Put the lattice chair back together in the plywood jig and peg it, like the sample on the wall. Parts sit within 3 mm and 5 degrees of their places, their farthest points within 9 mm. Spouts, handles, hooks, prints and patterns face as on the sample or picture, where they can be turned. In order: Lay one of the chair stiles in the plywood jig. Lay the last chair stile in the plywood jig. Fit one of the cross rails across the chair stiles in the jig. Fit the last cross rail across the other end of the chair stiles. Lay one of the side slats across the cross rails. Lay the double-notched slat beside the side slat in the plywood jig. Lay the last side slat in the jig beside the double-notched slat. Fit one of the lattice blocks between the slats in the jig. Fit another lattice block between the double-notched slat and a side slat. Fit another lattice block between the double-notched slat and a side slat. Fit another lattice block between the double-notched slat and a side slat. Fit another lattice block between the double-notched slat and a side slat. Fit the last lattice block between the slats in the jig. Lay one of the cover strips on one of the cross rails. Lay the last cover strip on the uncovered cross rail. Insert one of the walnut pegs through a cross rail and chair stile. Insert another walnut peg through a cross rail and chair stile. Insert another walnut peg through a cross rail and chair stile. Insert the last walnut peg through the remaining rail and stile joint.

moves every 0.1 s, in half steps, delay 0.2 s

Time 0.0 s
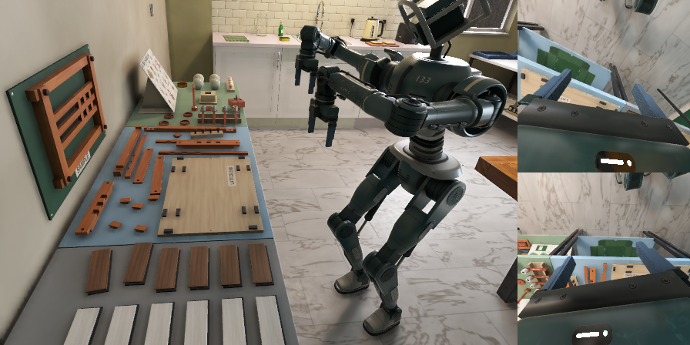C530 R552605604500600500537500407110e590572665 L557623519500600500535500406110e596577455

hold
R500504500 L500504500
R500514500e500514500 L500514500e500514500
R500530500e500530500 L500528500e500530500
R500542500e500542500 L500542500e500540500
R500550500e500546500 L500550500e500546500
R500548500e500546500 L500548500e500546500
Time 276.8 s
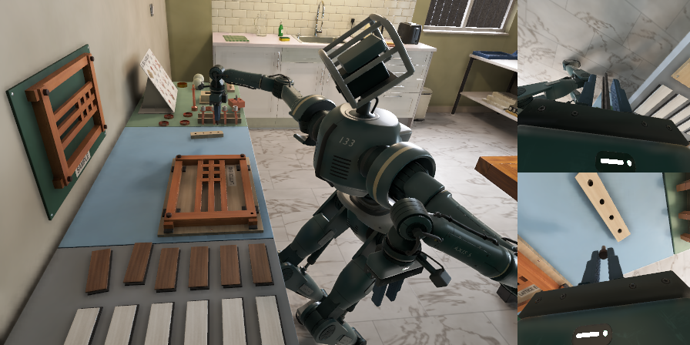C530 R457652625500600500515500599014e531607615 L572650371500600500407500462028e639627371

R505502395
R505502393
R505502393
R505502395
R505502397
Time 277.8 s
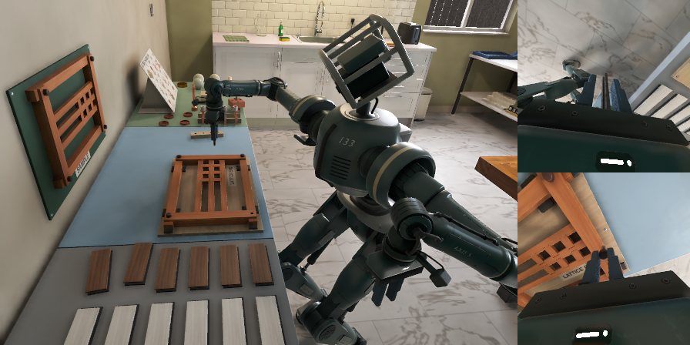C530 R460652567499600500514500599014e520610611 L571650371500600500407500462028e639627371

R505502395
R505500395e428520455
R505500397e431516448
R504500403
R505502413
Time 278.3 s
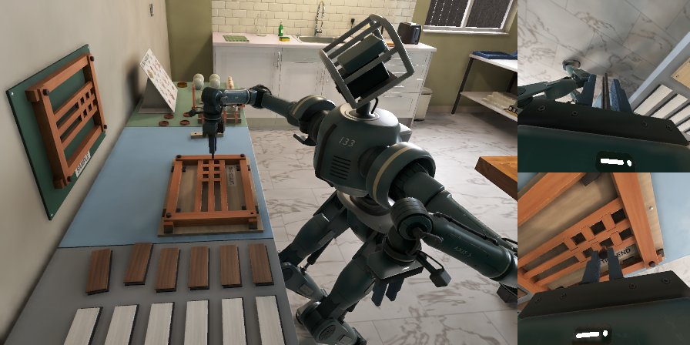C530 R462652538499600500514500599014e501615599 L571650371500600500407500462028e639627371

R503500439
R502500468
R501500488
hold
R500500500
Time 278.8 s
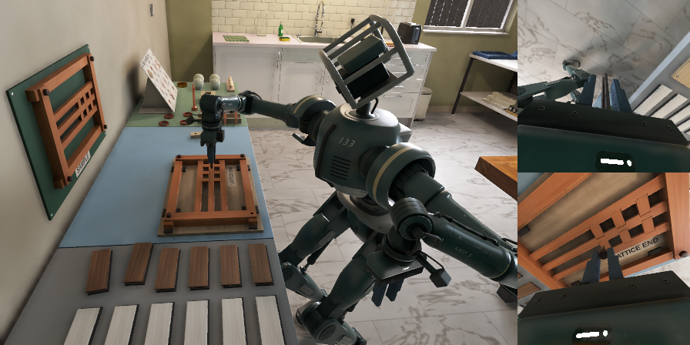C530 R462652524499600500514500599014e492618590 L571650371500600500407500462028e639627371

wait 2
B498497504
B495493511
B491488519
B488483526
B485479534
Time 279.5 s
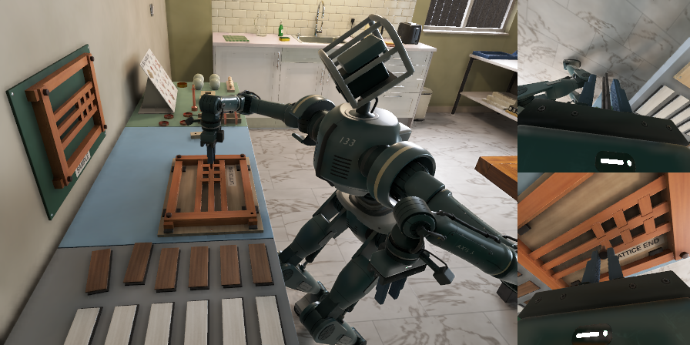C530 R462652523499600500511500599014e489618590 L576650374500600500409500460028e644627376

B482475540
B479471545
B477468550
B476466554
B476464556
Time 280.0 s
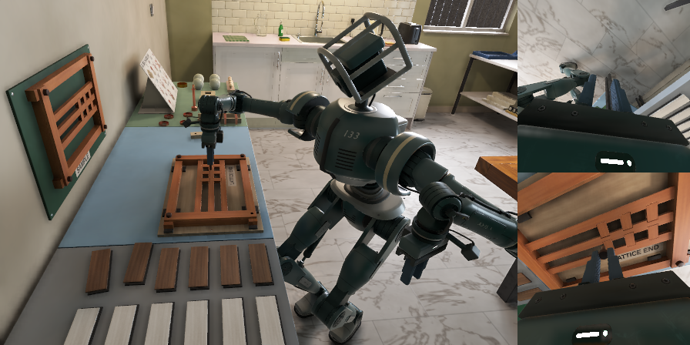C530 R461652521499600500493500600014e478618591 L600650394499600500417500444028e664627405

B475462558
B474462559
B474462559
B475463557
B476465555
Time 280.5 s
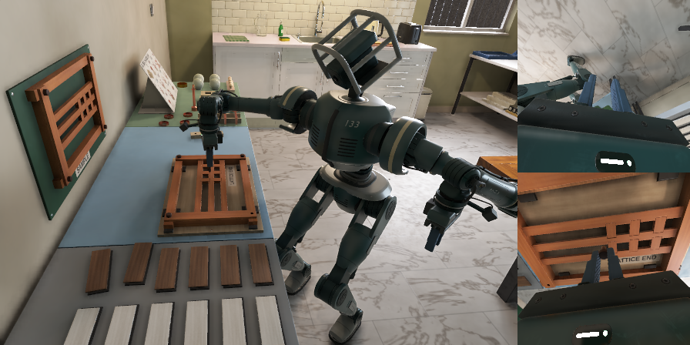C530 R461652517499600500473500596014e461618590 L623650422499600500430500428028e685627449

B477467551
B479470547
B482474542
B484478536
B486481530
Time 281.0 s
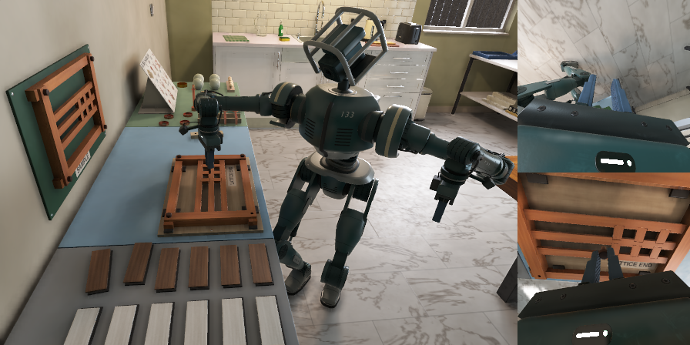C530 R462652514499600499454500589014e448618585 L639650453499600500446500416028e694627490

B490486523
B493491515
B497496507
hold
hold
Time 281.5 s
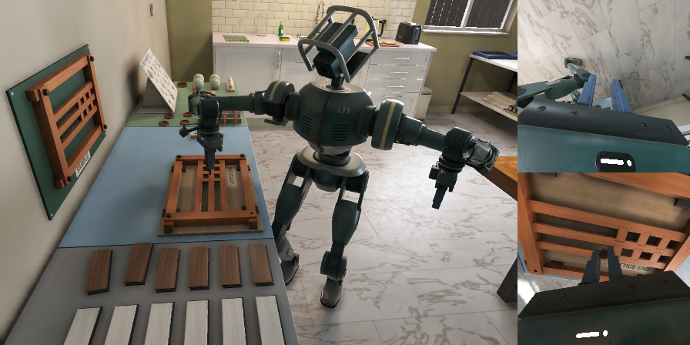C530 R462652513499600499448500586014e443618583 L643650464499600500452500412028e695627506

hold
hold
R507500491500502500500
R520500479
R541500457500504500500
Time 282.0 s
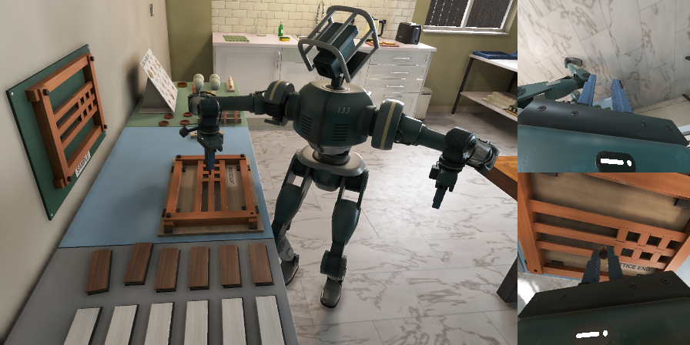C530 R462652512499600499449500586014e443618582 L643650463500600500452500412028e695627506

R560500434500508500500e508498414
R571500421500508500500e512486406
R574500418500508500500e520476403
R574500418498508500500e528482404
R574500418498508500500e537494405
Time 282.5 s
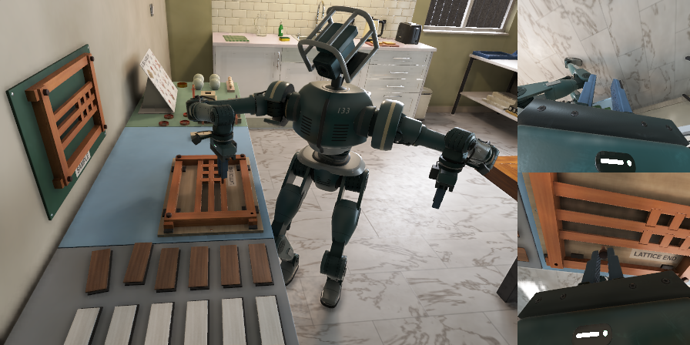C530 R478652495499600500454499589014e446616560 L643650463500600500452500412028e695627506

R574500418500508498500e543492408
R573506422500508498500e546478414
R561520436498508500500e542486432
R542534452498506500500e533502454
R523534475e517512478
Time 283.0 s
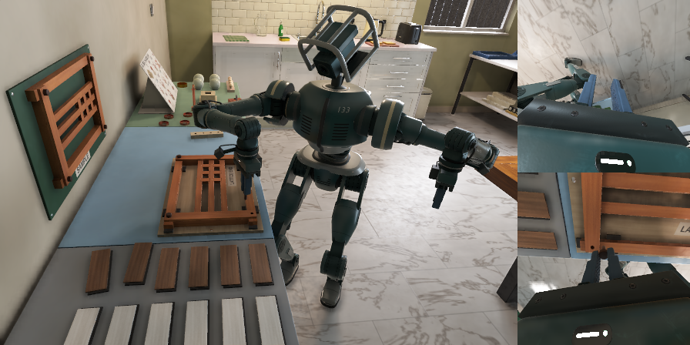C530 R499655472498600500462500593014e458612536 L643650463500600500452500412028e695627506

R507524493
R500514500
hold
hold
hold
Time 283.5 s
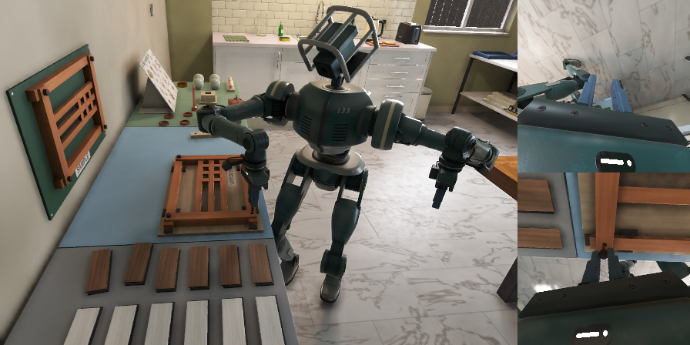C530 R500660470499600499463500593014e460614533 L643650463500600500452500412028e695627506

hold
R498506500
R498512502502500500500
R498512502
R500510500
R500512498
R502516500
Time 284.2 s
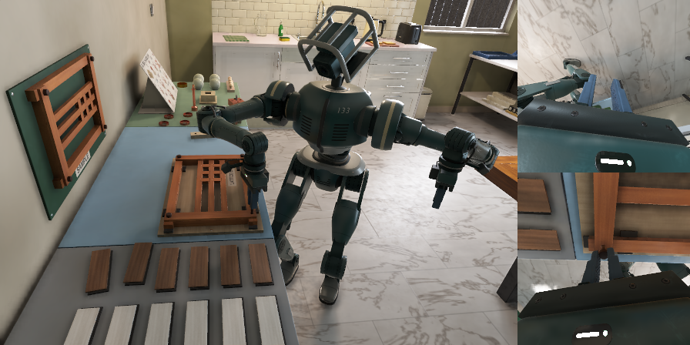C530 R500662471499600500463499593014e460616533 L643650463500600500452500412028e695627506

R502522500
R500526500
R500522500
hold
hold
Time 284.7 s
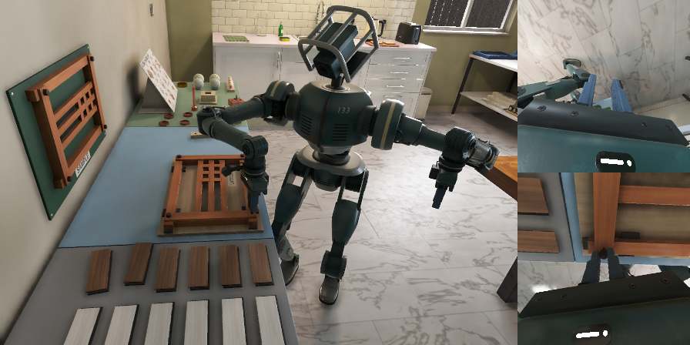C530 R500665470499600500463500593014e460617533 L643650463499600500452500412028e695627506

hold
R502518500
R502528500
R502532500
R500530502
R500518500
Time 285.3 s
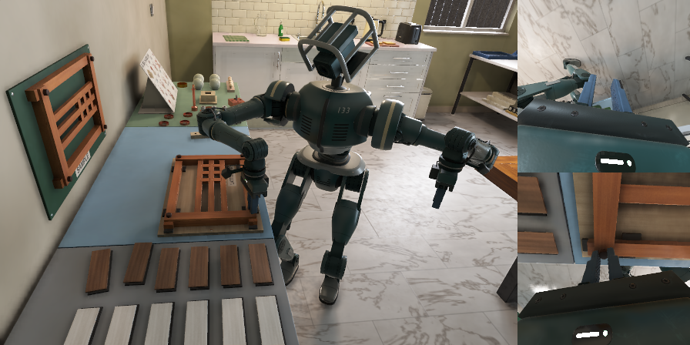C530 R500668470498600500463500593014e460618533 L643650463499600500452500412028e695627506

R500508500
hold
hold
R500506500500500500510
R500506500500500500509
hold
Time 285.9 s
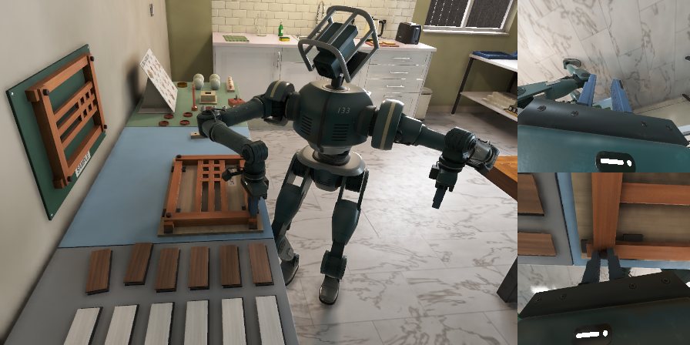C530 R500669470498600500463499593021e460619533 L643650463500600500452500412028e695627506

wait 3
R500498500
R500488502
R500466504
R499444508
R499424524
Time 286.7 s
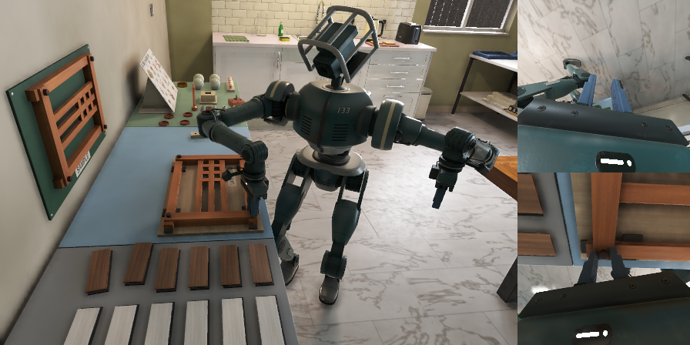C530 R500667471499600500462499593023e460617533 L643650463500600500452500412028e695627506

R497412545500500500536
R495418561e475448539
R495434571e472450548
R496456567e475468545
R497478555
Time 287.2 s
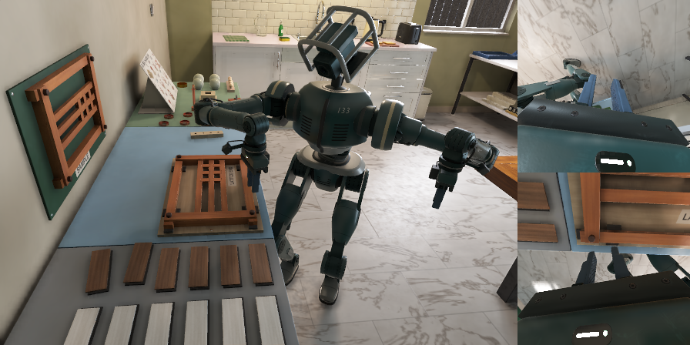C530 R499646482498600499463500593037e454606541 L643650463499600500452500412028e695627506

R498494536
R500498518
R501500506500500500500
hold
hold
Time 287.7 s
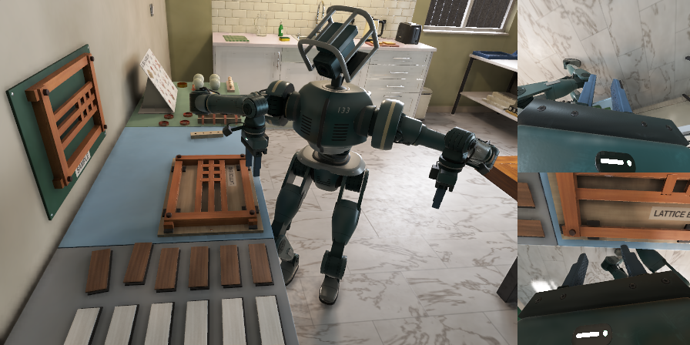C530 R499642493498600500463500593059e451604547 L643650463500600500452500412028e695627506

hold
hold
hold
hold
hold
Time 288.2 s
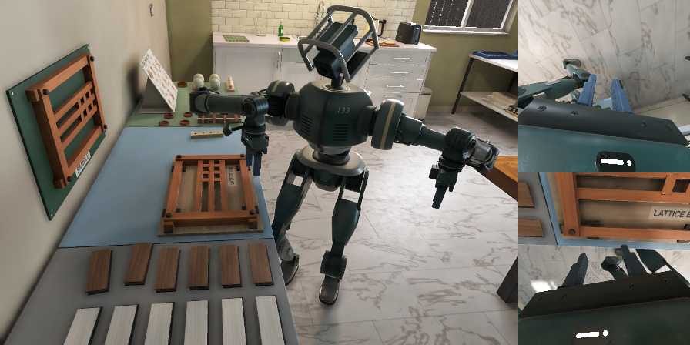C530 R499642493498600499463500593059e451604547 L643650463500600500452500412028e695627506

hold
hold
hold
hold
hold
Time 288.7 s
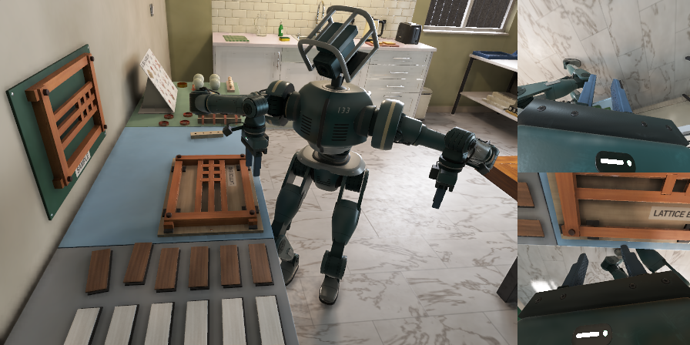C530 R499642493499600500463500593059e451604547 L643650463500600500452500412028e695627506

done
